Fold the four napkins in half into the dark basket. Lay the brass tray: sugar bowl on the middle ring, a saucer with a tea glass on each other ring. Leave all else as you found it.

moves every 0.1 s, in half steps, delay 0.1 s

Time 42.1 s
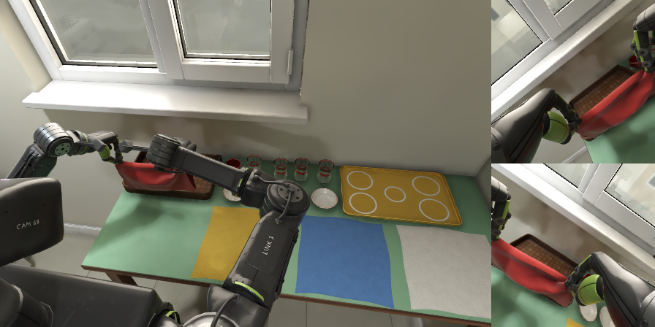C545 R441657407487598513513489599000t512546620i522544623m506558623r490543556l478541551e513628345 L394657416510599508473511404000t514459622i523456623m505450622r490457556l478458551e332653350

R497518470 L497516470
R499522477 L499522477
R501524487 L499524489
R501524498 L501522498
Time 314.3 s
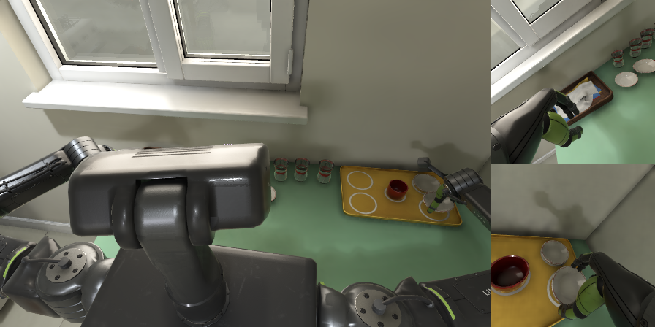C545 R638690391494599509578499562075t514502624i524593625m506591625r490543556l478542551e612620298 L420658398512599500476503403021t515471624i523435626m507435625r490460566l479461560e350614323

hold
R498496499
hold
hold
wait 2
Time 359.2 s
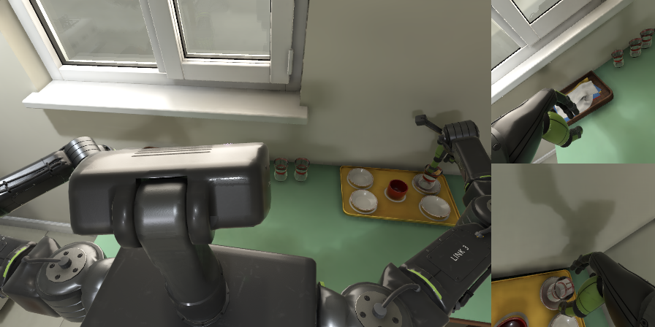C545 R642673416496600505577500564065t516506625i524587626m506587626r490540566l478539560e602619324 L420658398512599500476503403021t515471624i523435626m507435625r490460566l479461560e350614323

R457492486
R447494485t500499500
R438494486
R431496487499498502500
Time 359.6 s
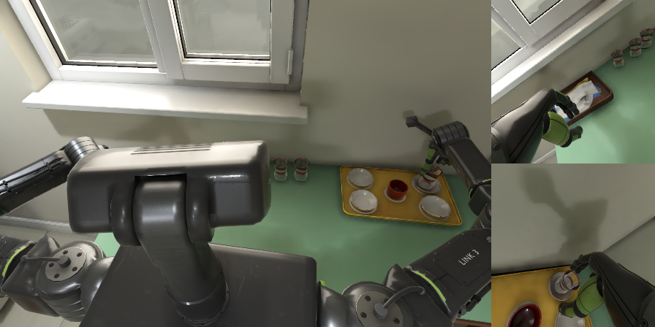C545 R633672413496600506577500564068t515506625i524589626m506588626r490540566l478539560e605617319 L420658398512599500476503403021t515471624i523435626m507435625r490460566l479461560e350613323

R423498491499494502500
R416502496500490500500
R411506499500488500500
R406508500499488502500
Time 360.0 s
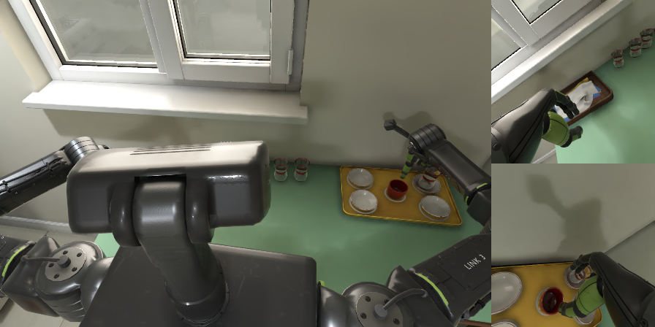C545 R616672412496600505575499567068t515505625i524589626m506589626r490540566l478539560e607616316 L420658398512599500476503403021t515471624i523435626m507435625r490460566l479461560e350613323

R401510504500488503500
R401510506502488501500
R403512508500490500500e484502531
R403514511500490500500e477500541
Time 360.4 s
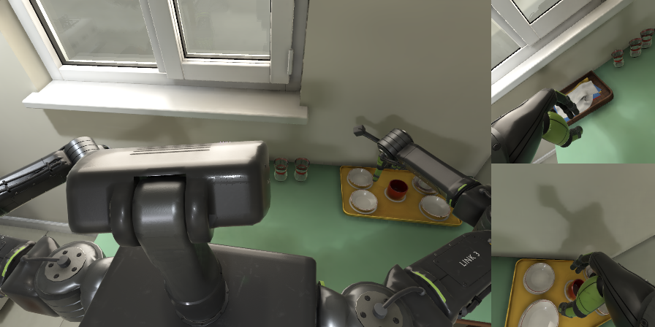C545 R595675413495600505568500573068t515505625i524589626m506589626r490540566l478539560e605617319 L420658398512599500476503403021t515471624i523435626m507435625r490460566l479461560e350613323

R406516510500490500500
R409520510499490502500
R413524511499492502500
R417522515500492500500
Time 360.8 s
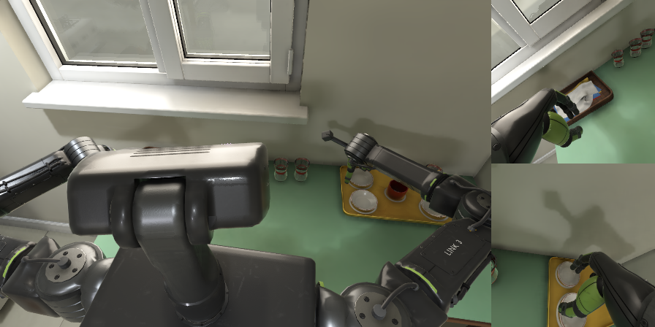C545 R574679415495600504563500578068t515505625i524589626m506589626r490540566l478539560e600619328 L420658398513599500476503403021t515471624i523435626m507435625r490460566l479461560e350614323

R426518518500492500500
R433516521
R444510525502498501500
R450506523
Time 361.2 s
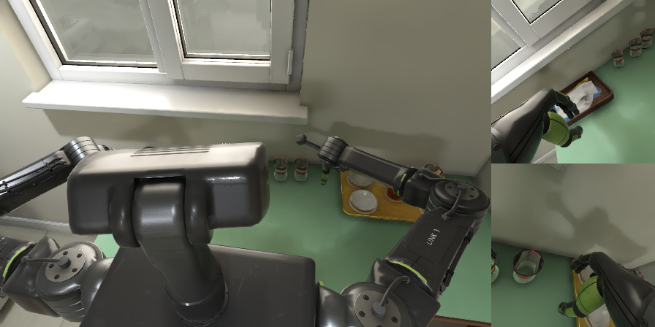C545 R558684420494600504559500581068t515505625i524589626m506589626r490540566l478539560e592622337 L420658398513599500476503403021t515471624i523435626m507435625r490460566l479461560e350614323

R460504518
R470502513
R483500507
hold
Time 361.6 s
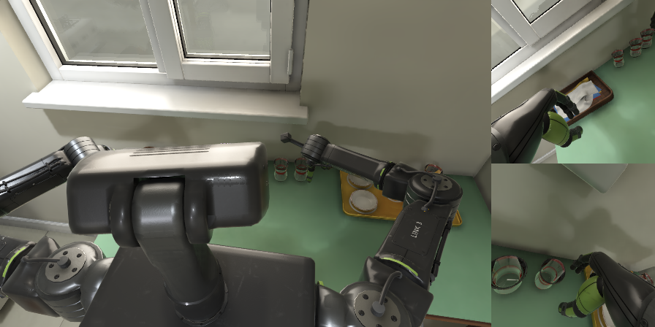C545 R548685424494600504558500581068t515505625i524589626m506589626r490540566l478539560e585623343 L420658398513599500476503403021t515471624i523435626m507435625r490460566l479461560e350613323

hold
hold
hold
hold
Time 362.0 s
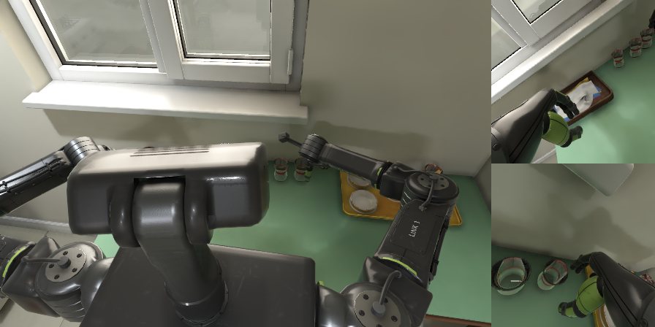C545 R548685425494600504558500581068t515505625i524589626m506589626r490540566l478539560e584623344 L420658398513599500476503403021t515471624i523435626m507435625r490460566l479461560e350613323

R504498498
hold
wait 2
R495498503
R488500508
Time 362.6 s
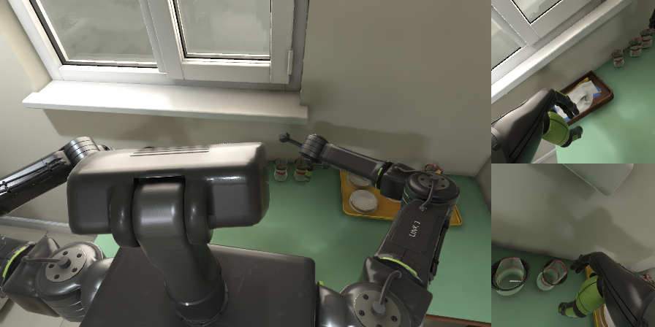C545 R548685425494600504558500581068t515505625i524589626m506589626r490540566l478539560e585623344 L420658398513599500476503403021t515471624i523435626m507435625r490460566l479461560e350613323

R479500511
R477500514
R476500516
R478500516
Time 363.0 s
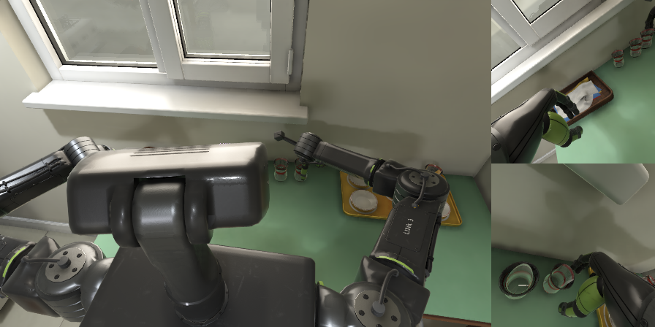C545 R544686427494600504558500581068t515505625i524589626m506589626r490540566l478539560e581624347 L420658398513599500476503403021t515471624i523435626m507435625r490460566l479461560e350613323

R481498513
R485498511
R493498505501500498500
hold
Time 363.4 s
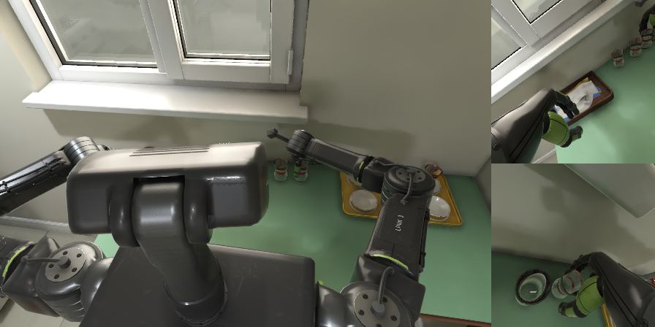C545 R539686431494600504559501581068t515505625i524589626m506589626r490540566l478539560e576624350 L420658398513599500476503403021t515471624i523435626m507435625r490460566l479461560e350613323

hold
R501498498t500504500i500496500m500495500
hold
Ri500496500m500495500
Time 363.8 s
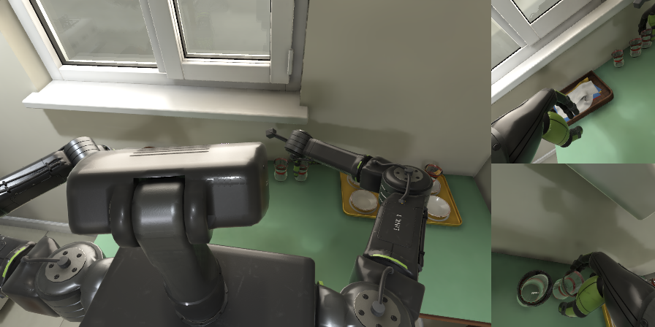C545 R539686431494600504558500581064t515507625i524587626m506586626r490540566l478539560e575624350 L420658398513599500476503403021t515471624i523435626m507435625r490460566l479461560e350613323

Rt500503500i500496500m500495500
Rt500503500i500496500m500495500
Rt500504500i500496500m500495500
Rt500504500i500495500m500494500
